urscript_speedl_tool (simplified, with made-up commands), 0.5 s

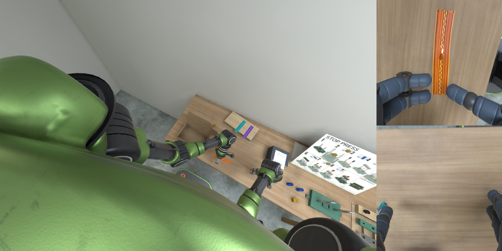R 514 935 62, 1 100 0, -90 1 44, 126, tips 0 -75 145, 12 74 147, -12 74 147. L 231 945 203, 10 99 -2, -46 3 -89, 17, tips 0 17 128, 12 -18 130, -12 -17 130. Base. Camera 981, 0 90 44, 100 0 0

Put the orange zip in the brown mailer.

right: speedl(in_tool([0.000, 0.000, 0.000, 0.00, 0.00, 0.00]), a=5)
right: rq_move(0)
right: set_thumb([0.000, 0.000, 0.000])
right: set_index([0.000, 0.000, 0.000])
right: set_middle([0.000, 0.000, 0.000])
left: speedl(in_tool([0.028, -0.003, 0.008, 0.00, 0.00, 1.29]), a=5)
left: rq_move(222)
left: set_thumb([0.000, 0.000, 0.005])
left: set_index([0.000, 0.000, 0.000])
left: set_middle([0.000, 0.000, 0.000])
set_base([0.000, 0.000, 0.000])
